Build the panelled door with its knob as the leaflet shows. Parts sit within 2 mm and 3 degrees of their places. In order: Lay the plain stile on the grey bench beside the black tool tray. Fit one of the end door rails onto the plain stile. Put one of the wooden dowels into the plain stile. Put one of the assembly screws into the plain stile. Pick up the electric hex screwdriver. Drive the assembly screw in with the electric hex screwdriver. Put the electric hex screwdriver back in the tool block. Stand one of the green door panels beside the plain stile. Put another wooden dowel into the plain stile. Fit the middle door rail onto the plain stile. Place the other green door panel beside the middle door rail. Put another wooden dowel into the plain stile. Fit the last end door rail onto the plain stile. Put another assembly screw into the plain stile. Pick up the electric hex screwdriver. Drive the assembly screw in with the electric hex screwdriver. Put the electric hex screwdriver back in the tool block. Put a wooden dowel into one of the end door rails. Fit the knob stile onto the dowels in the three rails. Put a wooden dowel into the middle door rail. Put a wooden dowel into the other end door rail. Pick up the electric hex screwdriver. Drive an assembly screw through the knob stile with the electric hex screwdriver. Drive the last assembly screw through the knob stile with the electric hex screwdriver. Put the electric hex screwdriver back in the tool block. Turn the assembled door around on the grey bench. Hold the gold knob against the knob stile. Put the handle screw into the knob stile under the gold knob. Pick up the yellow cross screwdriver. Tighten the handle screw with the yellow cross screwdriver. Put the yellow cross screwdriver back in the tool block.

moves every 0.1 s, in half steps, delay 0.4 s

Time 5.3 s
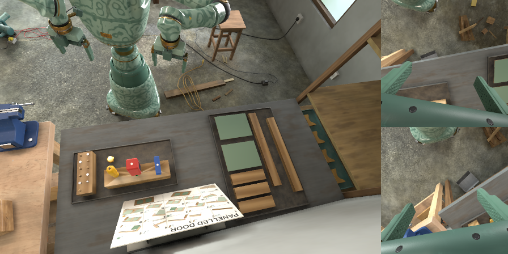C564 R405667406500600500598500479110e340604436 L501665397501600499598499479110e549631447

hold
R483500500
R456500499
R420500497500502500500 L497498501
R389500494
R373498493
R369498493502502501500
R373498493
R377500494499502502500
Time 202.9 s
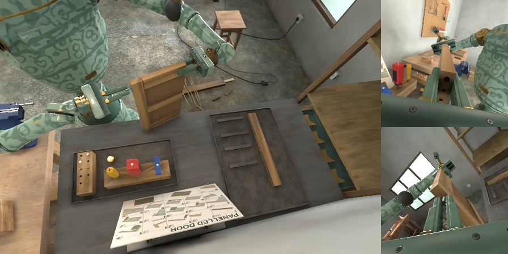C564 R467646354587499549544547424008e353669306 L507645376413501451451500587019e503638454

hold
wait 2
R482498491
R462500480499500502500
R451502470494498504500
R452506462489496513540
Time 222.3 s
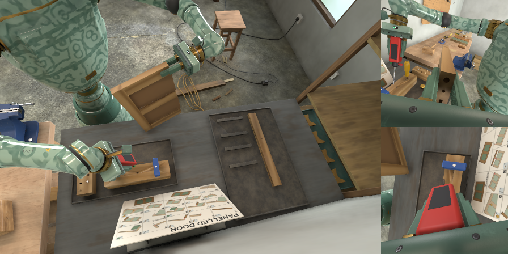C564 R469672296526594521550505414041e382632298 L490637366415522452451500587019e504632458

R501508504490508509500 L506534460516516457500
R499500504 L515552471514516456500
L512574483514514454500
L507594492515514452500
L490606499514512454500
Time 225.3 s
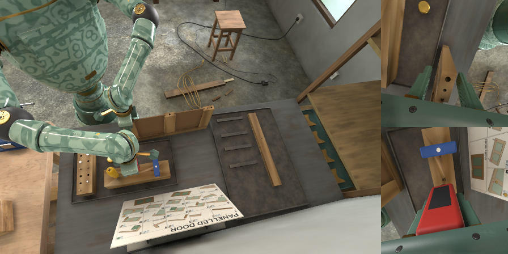C564 R471688297499600500526501404041e401630309 L460695341498600499476500597044e479619409

R497528501
R499512502
R499502502
L499498502
hold
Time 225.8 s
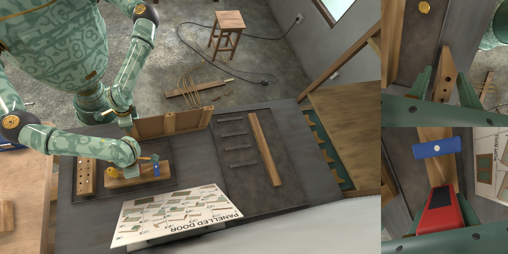C564 R471700297499600500526501404041e401637310 L460695341498600499476500597044e479619409

hold
hold
hold
R499494502 L497498503
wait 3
R500498500500500500524 L500484500
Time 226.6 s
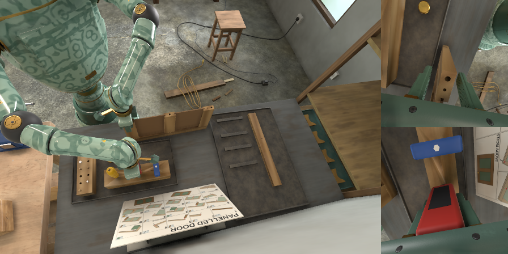C564 R471701297499600500526501404041e401638311 L460695342498600499476500597044e479619409

L500466500
L499448502
R497500501 L499440502
L501436503
L501440503
L501452504
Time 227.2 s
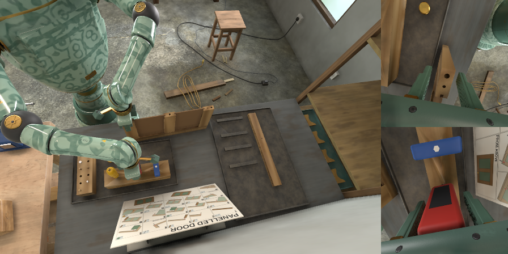C564 R471701297499600500526501404065e402638311 L460692342498600499476500597044e479617410

L501466504
L501482504
L499494502
hold
hold
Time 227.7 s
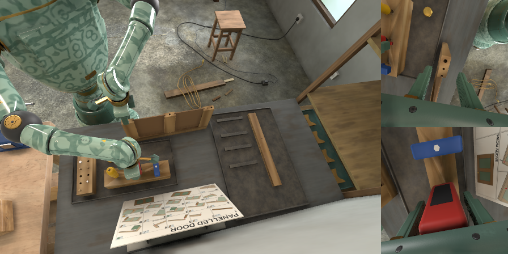C564 R471701297499600500526501404065e401638311 L460677342498600499476500597044e479608412

R499478502
R500456500
R500438500
R499430502
R499424502e499464496
R496426499
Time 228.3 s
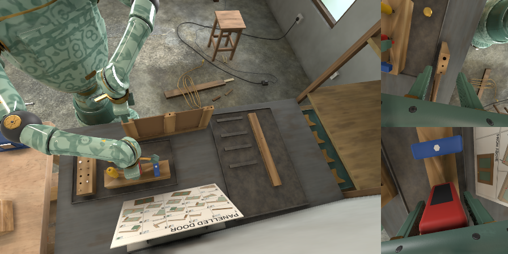C564 R471700297499600500526501404065e401637310 L460675342498600499476500597044e479606412

R486434491
R476446485
R472466484
R476484485
R486494493
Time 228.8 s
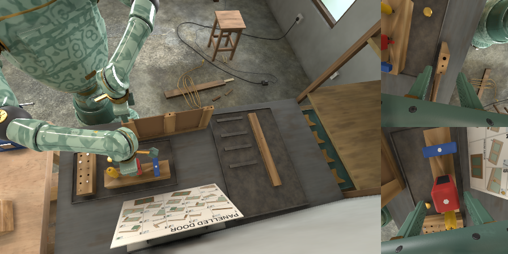C564 R471682297499600500526501404065e400628309 L460675343498600499476500597044e479606412

hold
hold
hold
hold
B501502497
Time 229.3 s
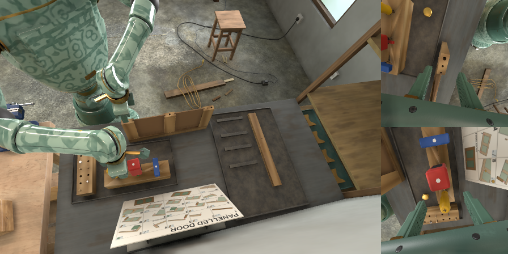C564 R466674293499600500526501404065e395623305 L460675342498600499476500597044e479606412

B504506493
B507512487
B510516482
B512520476
B515524471
B517528467
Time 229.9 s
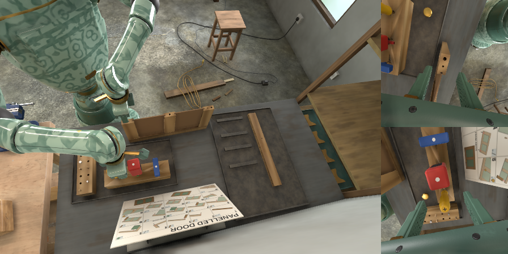C564 R465674293499600500525501403065e395623305 L460675342498600499477500597044e480606412

B520532463
B522535460
B524537457
B525538454
B525540452
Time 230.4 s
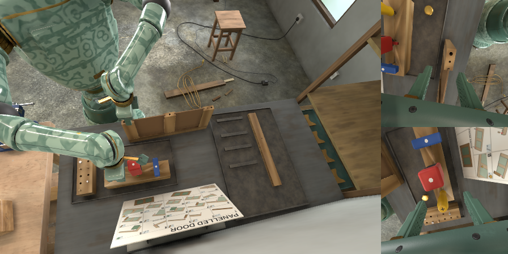C564 R465674290499600501517501401065e396623309 L465675340498600500486500599044e491606407

B526541451
B527541451
B527541452
B526540452
B525539453
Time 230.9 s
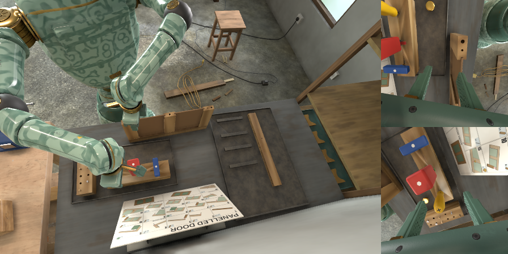C564 R464674285499600501500501400065e399623315 L472675334498600500502500600044e508606397

B524538455
B522536459
B520533462
B518529465
B517526469
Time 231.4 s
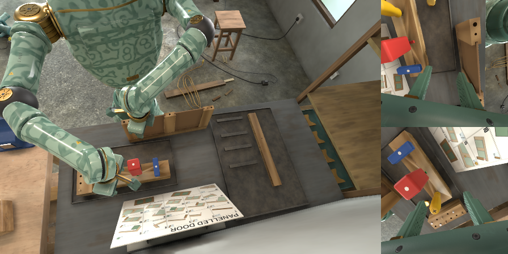C564 R462674280499600501483501402065e404623321 L479675327498600500519500598044e525606382

B514522474
B511518479
B508514484
B505509490
B502504495
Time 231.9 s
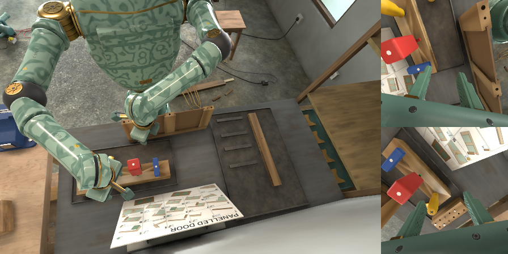C564 R460674277499600501469501405065e408623325 L483675321498600501533500595044e537606369

hold
hold
hold
hold
R485512501497500490500 L518506502499492504500
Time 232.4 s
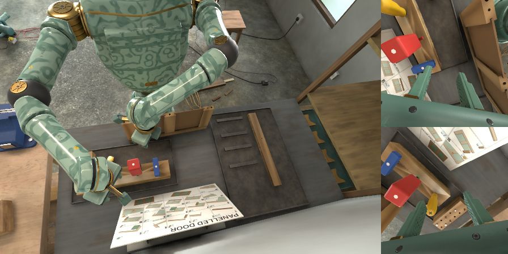C564 R460674276499600501464501407065e409623326 L485675318498600501537500593044e541606364

R464526500495500479460 L540516506499484508500
R441542498490500469460 L569528510498472512500
R428552500488500462471 L591536512497460514516
R419558501485498459500 L609540516500452513500
R416560502483496458500 L617540518500448511500
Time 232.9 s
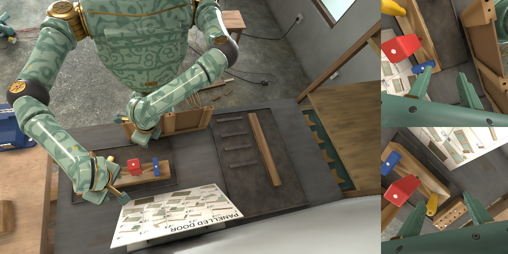C564 R459675276501600500465501406065e407624327 L486675318497600500536501593044e542606364

R416564502483496460500 L618540521501446509500
R418568503484496462500 L620538522501444504500
R422572504485494465500 L619538524501444503500
R428574506488494468500 L621538524502442501500
R438574507491492471500 L621536524502442501500
